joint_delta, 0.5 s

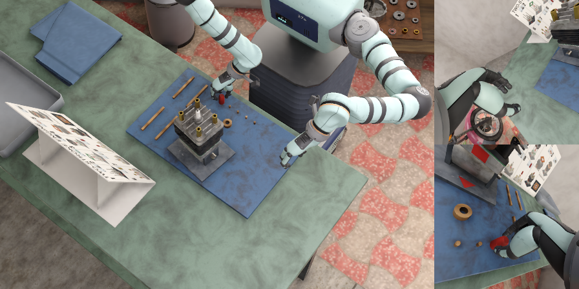R joints 128 33 -115 126 -132 95 -52, 414 -73 47, 0 0 -100, 79 -61 0, 12, tips 13 22 105, 13 57 106, 5 37 62. L joints 91 82 -48 93 120 -93 45, 576 306 287, -1 0 -100, -95 31 1, 33, tips 13 -17 104, 20 -63 105, 6 -63 105. Torso joints 179. Base. Camera 1276 623 1719, -37 -31 -87, -62 79 -2

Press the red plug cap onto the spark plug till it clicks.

R500500500500500500500488t501508498i501490498m500500499 L500500500500500500500501t500500500m500500500 B500500500
